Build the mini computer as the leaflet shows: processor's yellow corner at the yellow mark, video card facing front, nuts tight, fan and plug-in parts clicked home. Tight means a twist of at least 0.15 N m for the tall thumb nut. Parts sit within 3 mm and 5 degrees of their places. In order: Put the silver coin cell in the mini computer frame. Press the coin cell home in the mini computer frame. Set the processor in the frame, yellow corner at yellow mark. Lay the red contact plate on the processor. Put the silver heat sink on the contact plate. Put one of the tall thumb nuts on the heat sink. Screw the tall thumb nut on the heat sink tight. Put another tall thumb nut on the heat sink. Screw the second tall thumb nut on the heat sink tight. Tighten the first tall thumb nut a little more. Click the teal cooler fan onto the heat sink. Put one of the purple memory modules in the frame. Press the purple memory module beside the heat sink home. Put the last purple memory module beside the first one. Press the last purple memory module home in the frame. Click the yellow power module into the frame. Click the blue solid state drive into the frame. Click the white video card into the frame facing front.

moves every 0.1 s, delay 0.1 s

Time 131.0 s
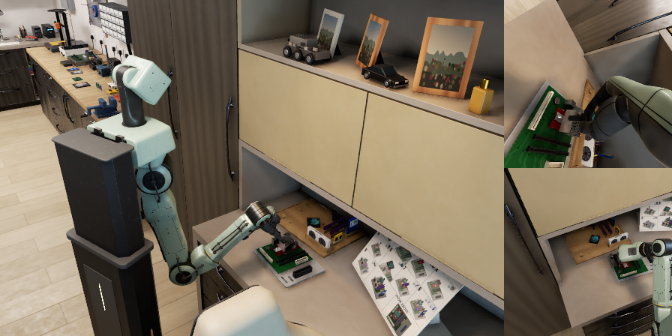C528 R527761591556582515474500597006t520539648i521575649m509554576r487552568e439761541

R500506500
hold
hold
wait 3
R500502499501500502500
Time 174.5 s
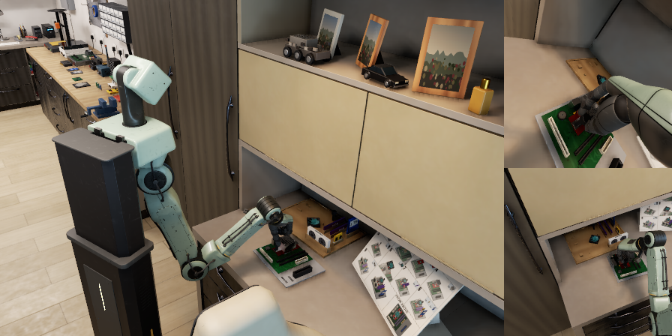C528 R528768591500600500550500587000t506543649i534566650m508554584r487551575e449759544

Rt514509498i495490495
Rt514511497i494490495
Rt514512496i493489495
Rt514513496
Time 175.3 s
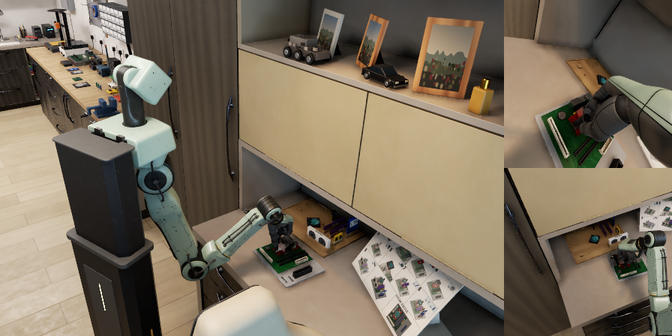C528 R528768591500600500550500587007t517537649i522572650m508554584r487551575e449759544

Rt501497500i500504500
Rt500496500i500505500
Rt497497500i504503500
Rt491501500i509499500
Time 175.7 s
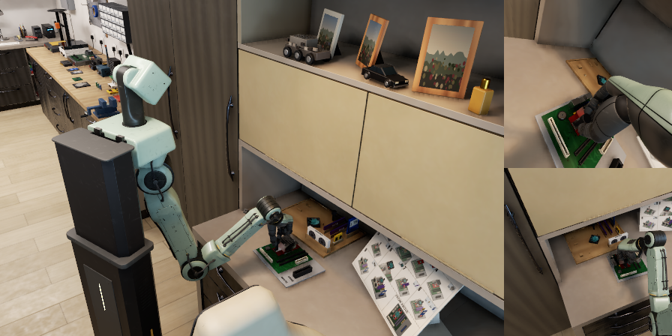C528 R528768591500600500550500587013t519533649i522576650m508554584r487551575e449759544

Rt486505500i513495500
Rt486508500i512492500
Rt494509499i506492499
Rt504512499i498489498
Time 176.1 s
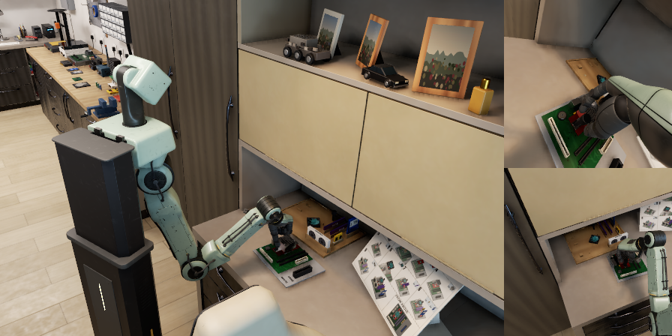C528 R528768591500600500550500587005t503538649i537571650m508554584r487551575e449759544

Rt511514498i492486496
Rt512514498i492486495
Rt514509499i495490496
Ri495490496
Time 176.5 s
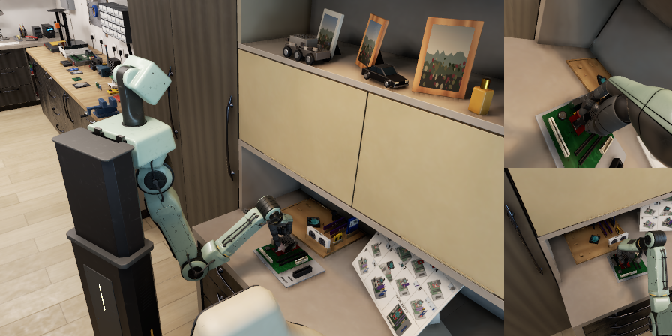C528 R527768591500600500550500587000t505543649i533566650m508554584r487551575e449759544

Rt515510497i495490495
R500501500t514511497i494489495
Rt514513495i495488494
Rt513514495i495487494
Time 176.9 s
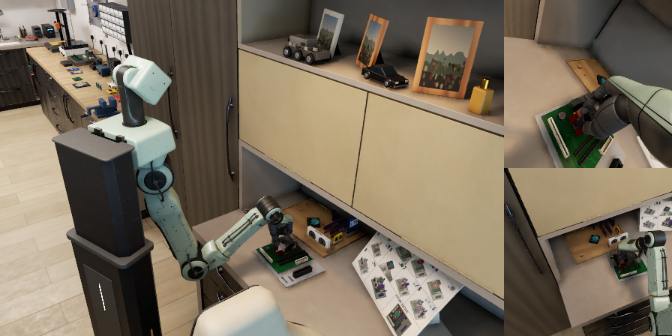C528 R528768591500600500550500587005t511538649i528570650m508554584r487551575e449759544

Rt513516495i496486494
Ri497486495
Rt509517495
Rt502498499i499503500
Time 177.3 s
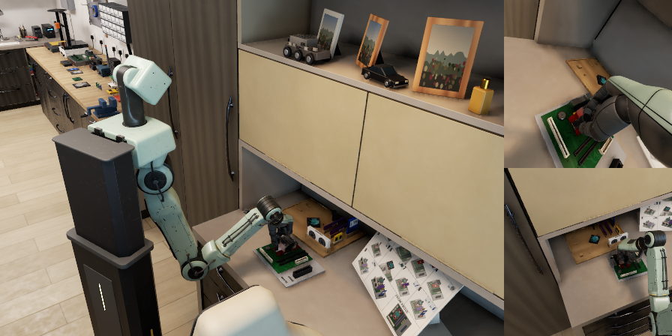C528 R528768591500600500550500587007t518537649i522572650m508554584r487551575e449759544

Rt501495499i500505500
Rt498496500i501504500
Rt493499500i506501500
Rt487504500i512497500
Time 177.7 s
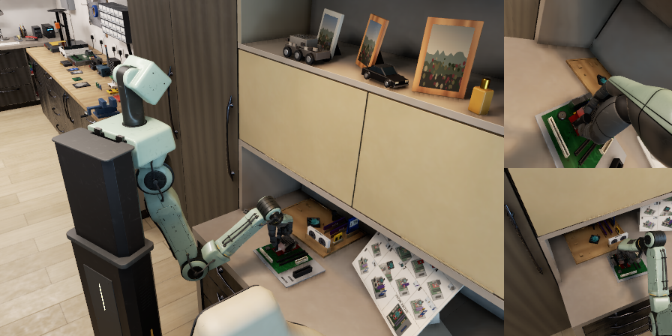C528 R528768591500600500550500587014t516532649i524577650m508554584r487551575e449759544

Rt486508500i514493500
Rt491509500i509492500
Rt500510500i501490499
Rt509513499i494487496
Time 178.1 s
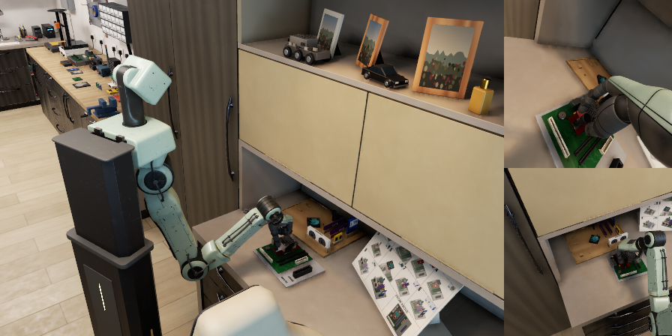C528 R528768591500600500550500587000t504542649i537568650m508554584r487551575e449759544

Rt512514498i492485495
Rt514509499i494490496
hold
Rt514509498i494490495
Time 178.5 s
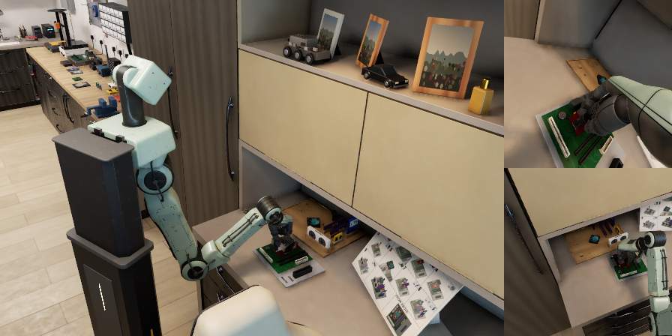C528 R528768591500600500550500587000t507542649i533566650m508554584r487551575e449759544

Rt514511497
Rt514512496i494489494
Rt513514495i494488494
Rt513515495
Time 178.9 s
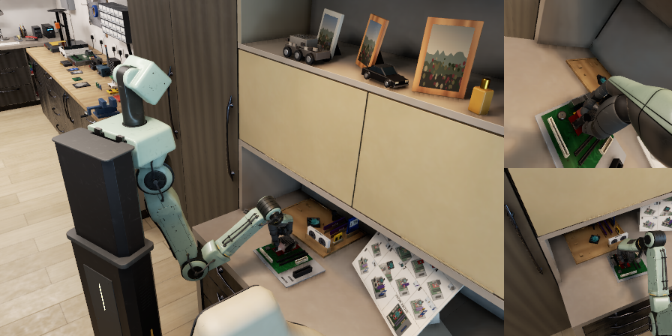C528 R528768591500600500550500587005t512538649i529570650m508554584r487551575e449759544

Rt512516495i496486495
hold
Rt503499499i498502500
Rt501496499i500504500
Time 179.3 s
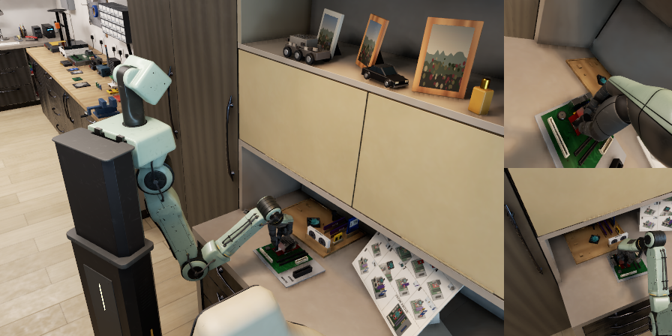C528 R528768591500600500550500587008t519537649i521573650m508554584r487551575e449759544

Rt499496500i500505500
Rt495498500i504502500
Rt489502500i510498500
Rt486506500i514494500
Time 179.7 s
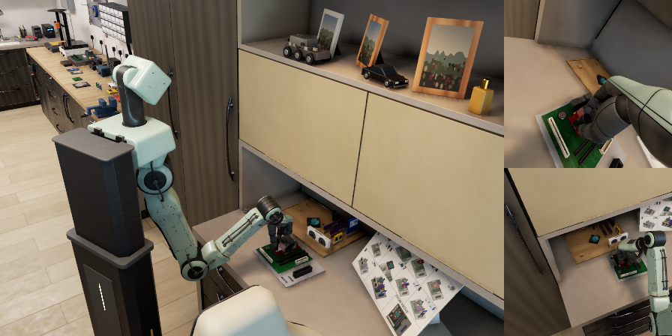C528 R528768591500600500550500587013t514533649i526576650m508554584r487551575e449759544

Rt488508500i512492500
Rt496509500i504492499
Rt505512499i496488497
Rt512515498i492485495
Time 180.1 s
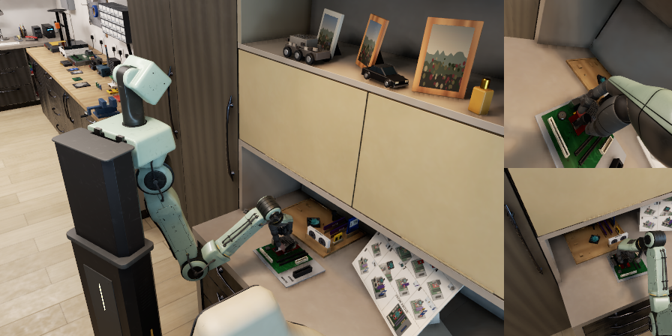C528 R528768591500600500550500587000t504542649i537568650m508554584r487551575e449759544

Rt514509499i494489496
Ri495490496
Rt514509498i495490496
Ri494490495
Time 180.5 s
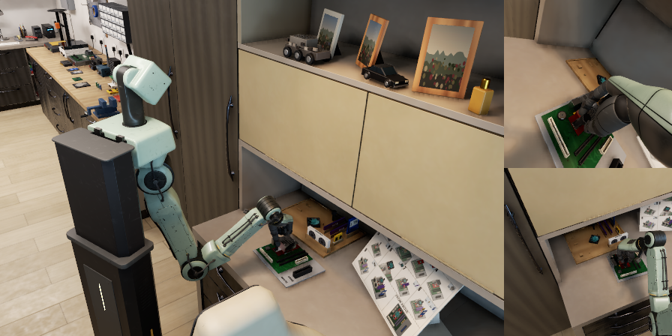C528 R528768591500600500550500587000t508541649i533567650m508554584r487551575e449759544

Rt514512497i494489495
Rt514513496i494488495
Rt514514495i495487494
Ri496487494
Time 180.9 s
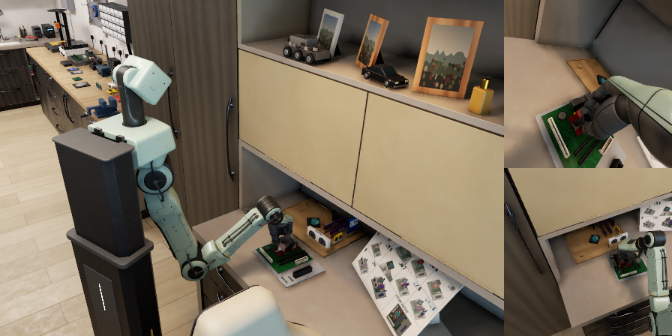C528 R528768591500600500550500587005t511538649i527570650m508554584r487551575e449759544

Rt512517494i497486494
Rt504500499i497501500
Rt502497499i498503500
Rt501496500i500505500
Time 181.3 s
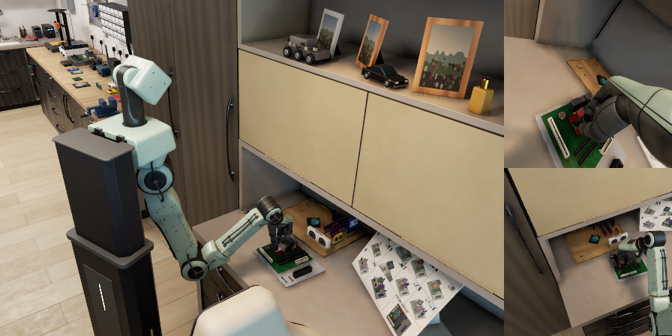C528 R528768591500600500550500587009t518535649i521573650m508554584r487551575e449759544

Rt498497500i503503500
Rt492500500i508500500
Rt487505500i513496500
Rt486508500i513493500
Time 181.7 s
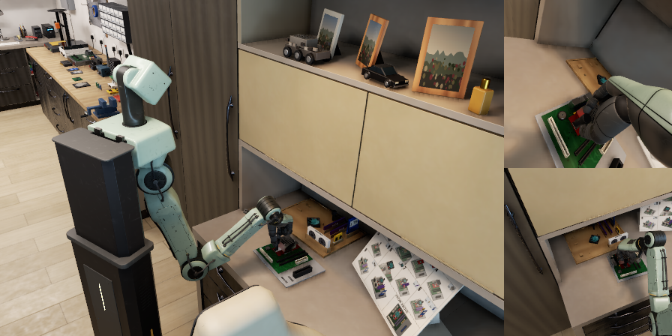C528 R528768591500600500550500587012t511534648i530575650m508554584r487551575e449759544

Rt492509500i507492500
Rt502511499i499490498
Rt510514499i493486496
Rt513514498i493485495
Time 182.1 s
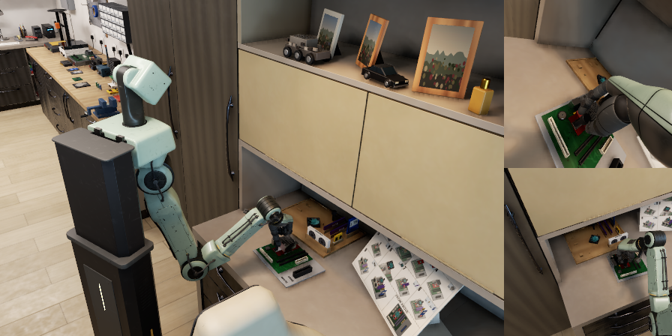C528 R528768591500600500550500587000t505543648i535566649m508554584r487551575e449759544

Rt514509499i495490496
Ri495490496
Rt514509498i494490495
Rt515510497i494489495
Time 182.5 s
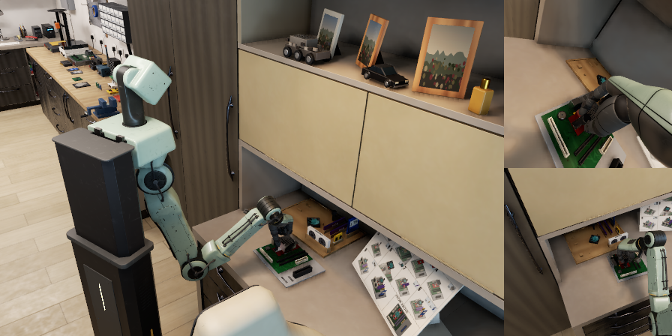C528 R528768591500600500550500587000t507542649i532567650m508554584r487551575e449759544

Rt515511496i494489494
Rt516513496i495488495
Rt515514496i495487495
Rt515516495
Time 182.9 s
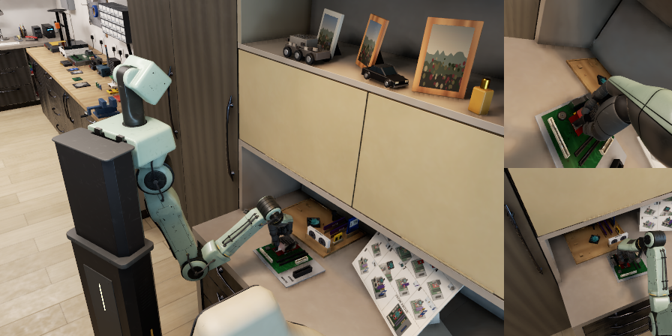C528 R528768591500600500550500587005t511538648i526571650m508554584r487551575e449759544

Ri498486495
Rt509513496i500489495
Rt507503499i499498498
Rt506495500i499506500
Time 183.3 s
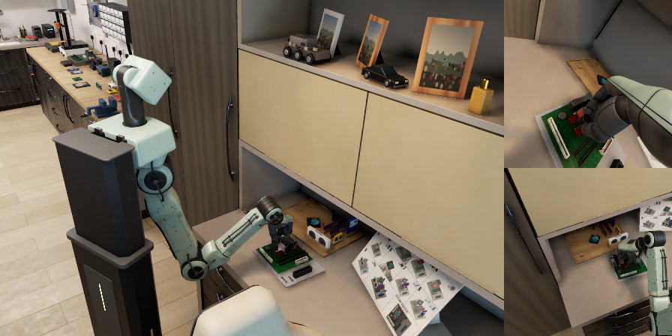C528 R528768591500600500550500587007t513537648i522572649m508554584r487551575e449759544

hold
hold
hold
hold
hold
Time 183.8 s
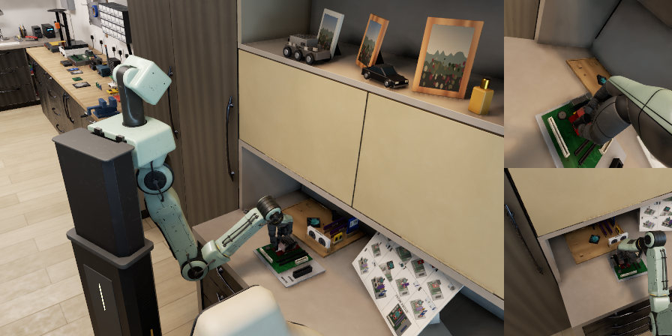C528 R528768591500600500550500587014t519532648i521577650m508554584r487551575e449759544

Rt500501500i499501500m500500502r500499501
Rt501501500i499502500m499498505r500498504
Rr500498504
R500496500t501498500i499504500m500499503
R500485501
R505478505502498497500
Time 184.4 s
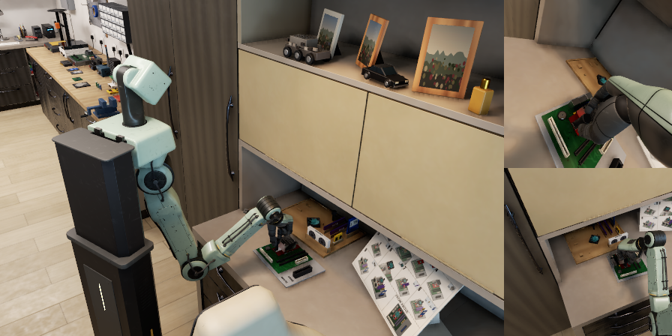C528 R528767591500600500550500587014t519533648i521580650m508552589r487549579e449759544

R515479514504496491500
R524484522506494487500
R530490528506492486500
R533494531506492485500
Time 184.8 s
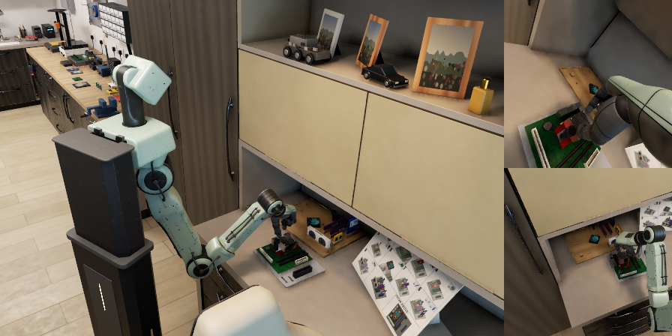C528 R536758598513599507543488589017t520531648i520582650m508552589r487548579e456757547

R535497533506492485500
R537499534505492485500
R537501534504492486500
R537503534503492487500
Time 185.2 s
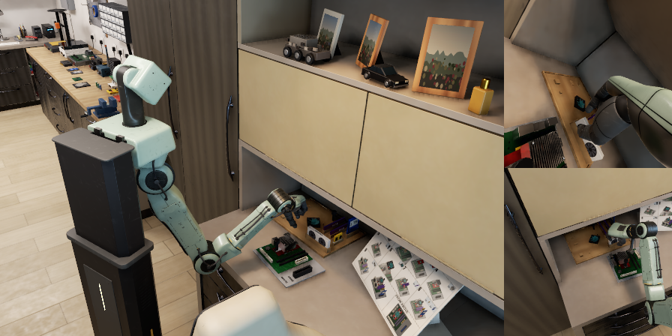C528 R550757611530594515530476592017t520531648i520582650m508552589r487548579e460755550

R537504535502492488500
R537505535501492489500
R538506535499493490500
R538507535497493490500
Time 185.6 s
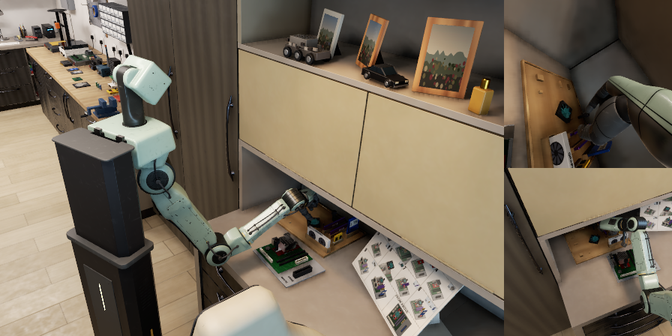C528 R569758628545587522512470595017t520531648i520582650m508552589r487548579e473748557

R537508535495493491500
R535509534493494492500
R531509531492495494500
R527509528490495495500
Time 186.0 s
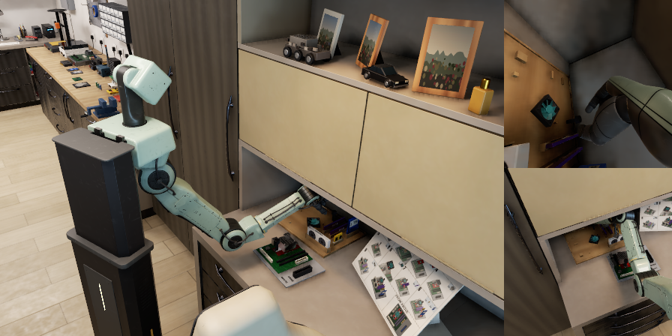C528 R584761641552583520500477597017t520531648i520582650m508552589r487548579e483739565

R524509524489496495500
R520510521487496496500
R512511514489497497500
R505510507494499498500
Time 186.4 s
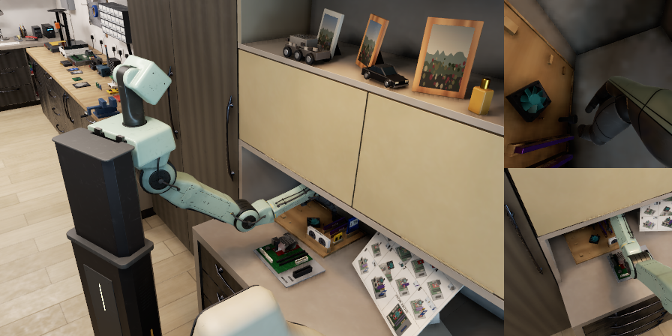C528 R595765652556582509493494600017t520531648i520582650m508552589r487548579e494725575

R500509502497499499500
R500503500
hold
hold
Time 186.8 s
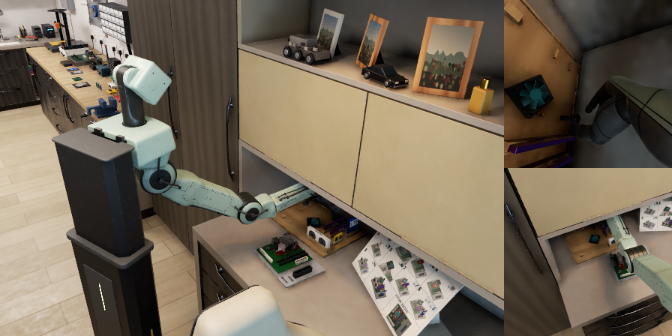C528 R596769654557582505491500600017t520531648i520582650m508552589r487548579e496721578

hold
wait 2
R500505500500501500500
R501511499
R500513499
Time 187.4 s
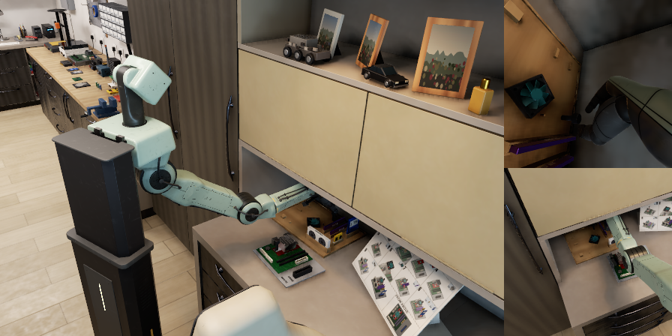C528 R596770653557582505492500600017t520531648i520582650m508552589r487548579e496721578

R500510500
R500508500
R500506500
R500503500
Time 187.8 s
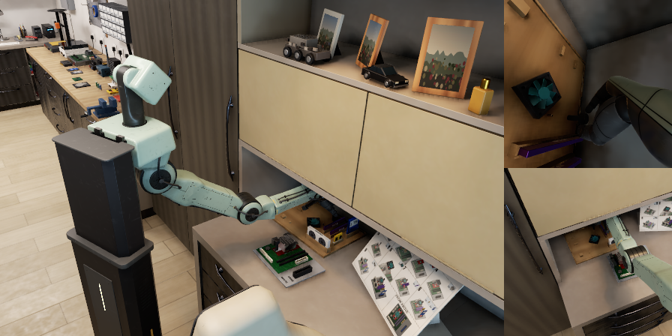C528 R597774653557582505492500600017t520531648i520582650m508552589r487548579e496721578

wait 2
Rt500501500i500499500
Rt500504500i501496500
hold
Ri500496500
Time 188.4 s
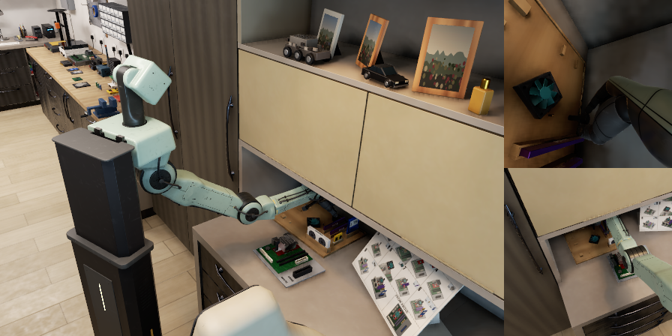C528 R597775653557582505492500600014t520533648i521580650m508552589r487548579e496721578

Rt500503500i500496500
Ri500496500
Rt500503500i501496500
Rt500498500i499500500
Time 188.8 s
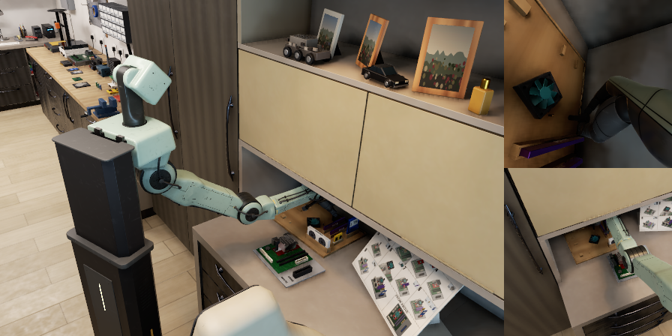C528 R597775653557582505492500600009t520536648i521576650m508552589r487548579e496721578

Rt500505499i500494498m500500499r500500499
Rt501512497i502488496m500500496r500500496
Rt502517495i503484494
Ri502485495m500500496r500500496
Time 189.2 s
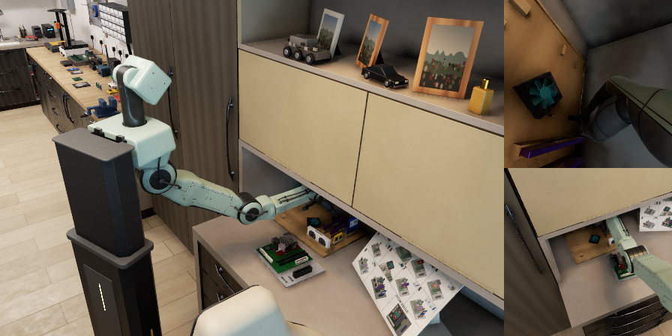C528 R597775653557582505492500600007t520537648i521573649m508553587r487549577e496721578

Rm500500496r500500497
Rm500500496r500500497
Rt501515496m500500496r500501497
Rm500500496r500501497
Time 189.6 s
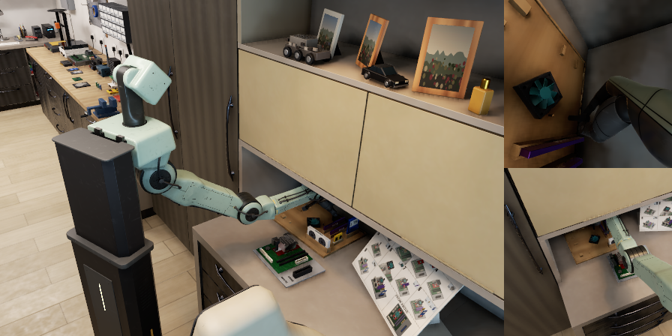C528 R597775653557582505492500600007t520537648i521573649m508553582r487549573e496721578

R500496500
R500493500m500500497r500501497
R500490500
R499488499501500500500m500501498
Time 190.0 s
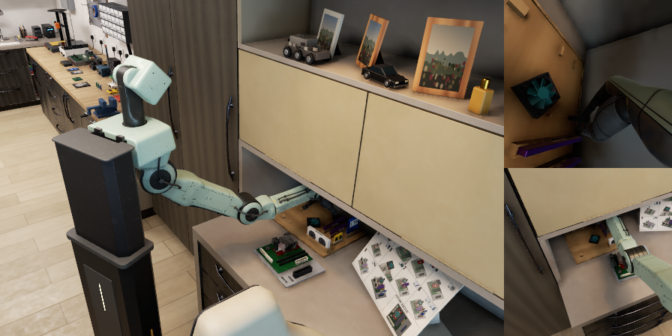C528 R596773653557582505492500600007t519537648i521573649m508553578r487550569e496721578

R496485494504498501500m500501498r500502499
R491485487508496501500
R484485480510495501500
R477486475510494501500
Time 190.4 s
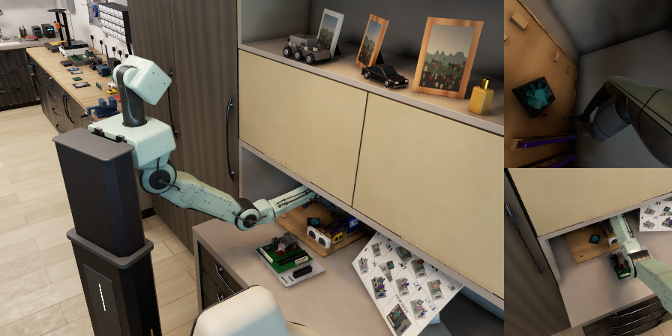C528 R594767650556582514488492599007t519537648i521573649m509554576r487552568e494726574

R472486471509494500500
R469486468507495500500
R465488466505495500500
R463490465502496499500
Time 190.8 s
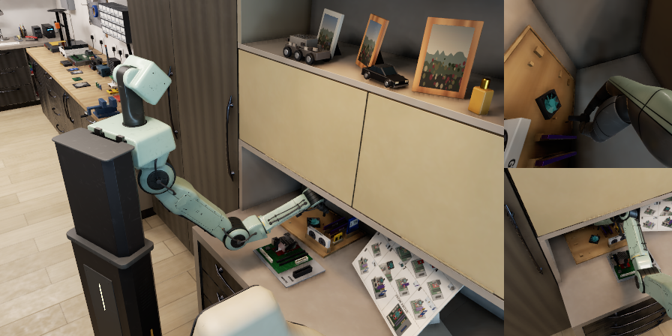C528 R579759636555578529479479596007t519537648i521573649m509554576r487552568e481742560

R462492463500497499500
R462493463498497500500
R462496463496497500500t503516495
R462500463493498500500
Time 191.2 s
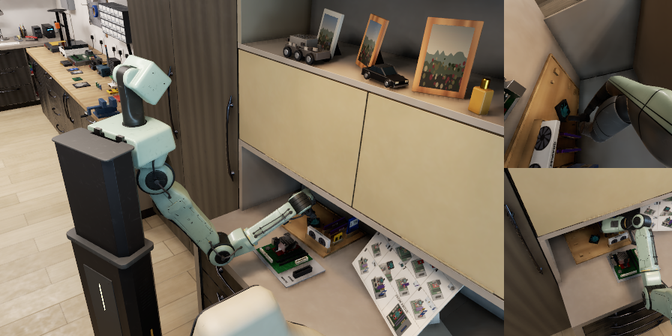C528 R564756622555578530475481595007t519537648i521573649m509554576r487552568e472749553

R463505464491499500500
R468510466489500500500
R474514472488500500500
R485516482491500501500
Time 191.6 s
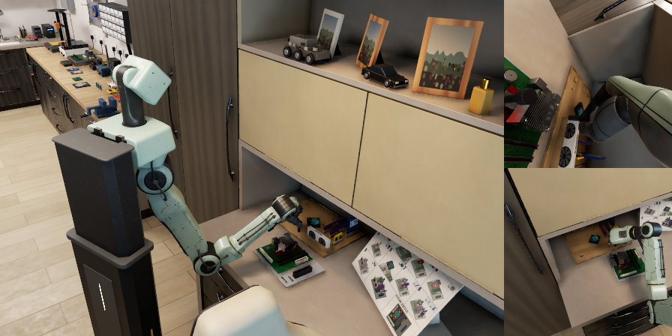C528 R549759606556580520474494596007t520538648i521573649m509554576r487552568e460756547

R494514492
R499508497498500501500
R500503499
hold
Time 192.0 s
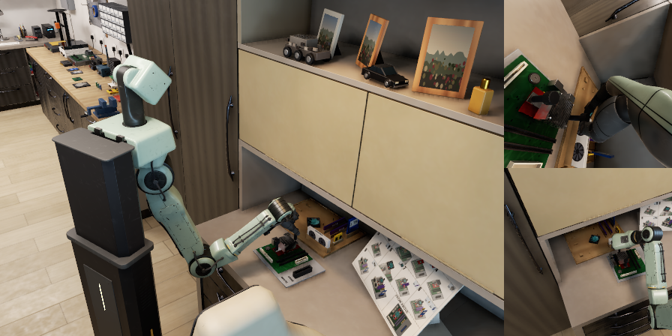C528 R547764602555582515474500597007t520538648i521573649m509554576r487552568e456757546

hold
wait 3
R500502500
R500505500500501500500
R500506500
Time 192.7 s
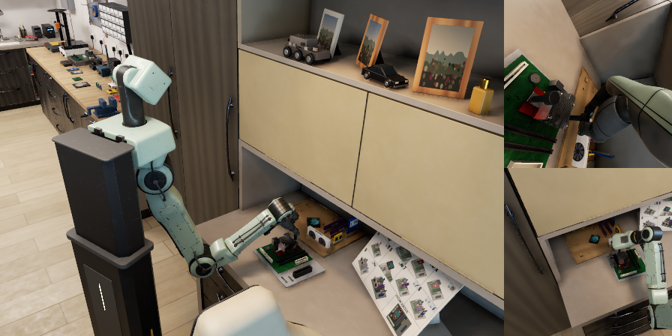C528 R547764603555582515474500597007t520538648i521573649m509554576r487552568e456757546

R500505501
R500503500
R500501500
hold
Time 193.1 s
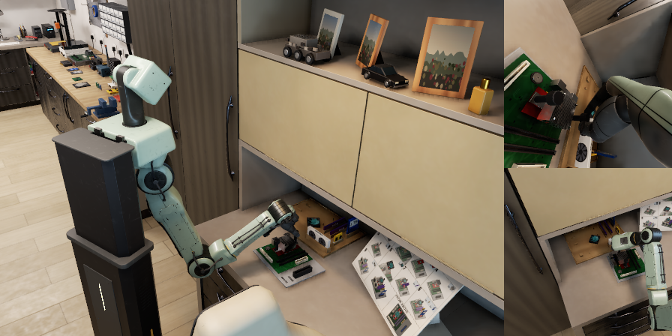C528 R547766603555582514475500597007t520538648i521573649m509554576r487552568e454758546

hold
R500502500
R500503500
hold
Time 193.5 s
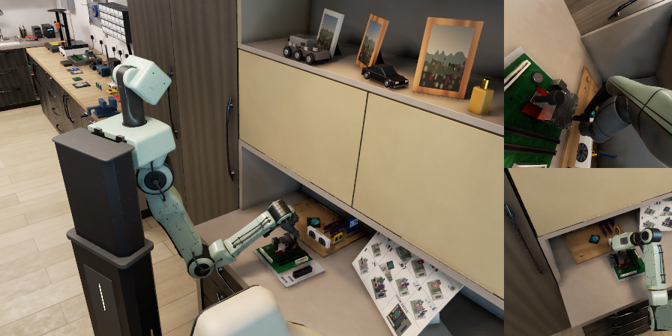C528 R547767603555582514475500597007t520538648i521573649m509554576r487552568e454758546

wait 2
Rt501508498i501493498
Rt500501500i500500501
Rt500499500i500501500
hold
Rt500500499i500501499
Rt500499500
Rt500498500i499503500
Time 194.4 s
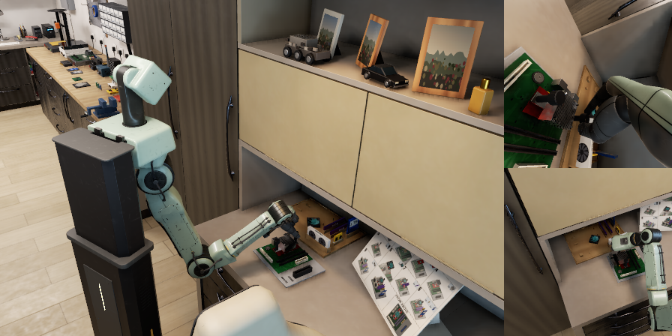C528 R547767603555582514475500597011t520535648i521575649m509554575r487552568e454758546

Rt500498500
R500500500500501501500
R501500500500504503500i500502500m500499506r500498505
R501500501501508507500t500499500i500502500m500499507r500497508
R501499501501511509500t500499501i500502501m499501507r500497508
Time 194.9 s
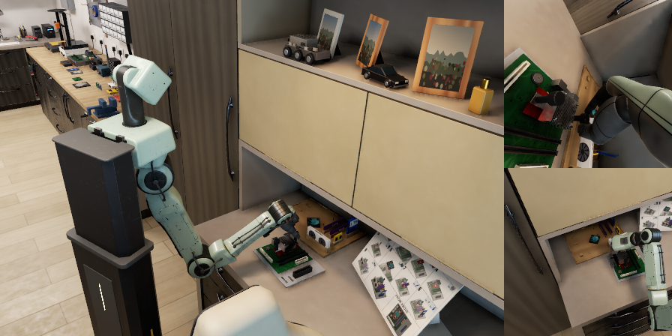C528 R547767603554583513477499597014t520533648i520578649m509553577r487552569e455757546

R501499501501513511500m499500505r500499506
R502498501502514511500m500501504r500499504
R502498501502515511500
R502499501502515512500m500500503
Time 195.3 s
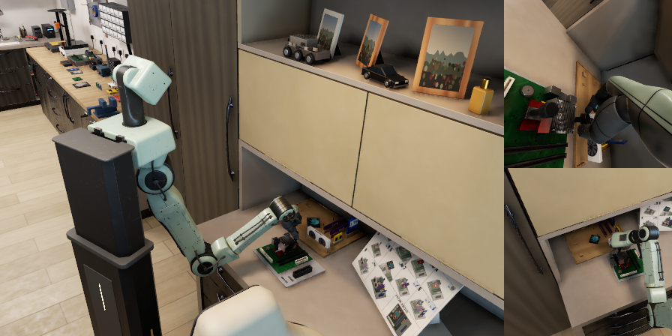C528 R547767603540591505500495600016t520532649i521581650m508553585r487548579e458756548

R502499501501514512500r500500501
R502499500501514512500
R502499500502515511500m500500502
R502500500502515511500
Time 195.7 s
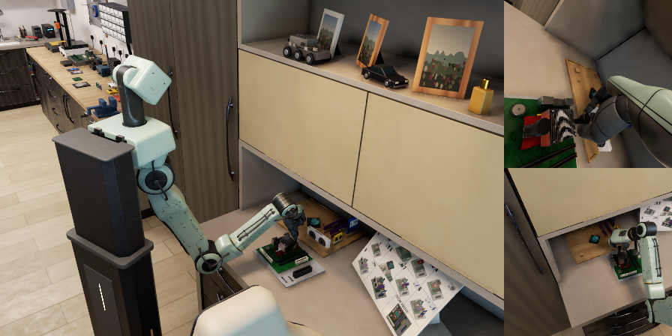C528 R547767603525597500520494598016t520532649i521581650m508553588r487548580e461755549

R502499501501514511500
R503499500501513511500m500500501
R502500500501512510500
R502500500501509507500
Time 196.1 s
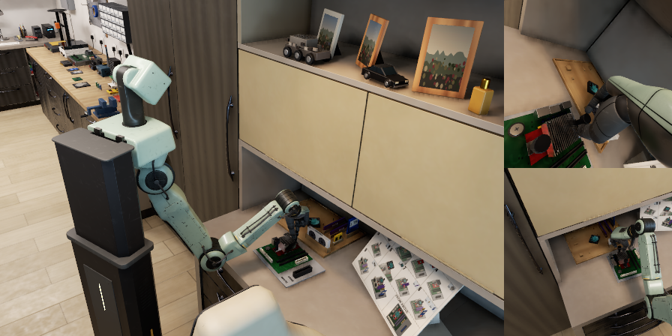C528 R548767603506600499544498590016t520532649i521581650m508553590r487548580e465753551

R501500500501506504500
hold
hold
Rt500503500i500497500
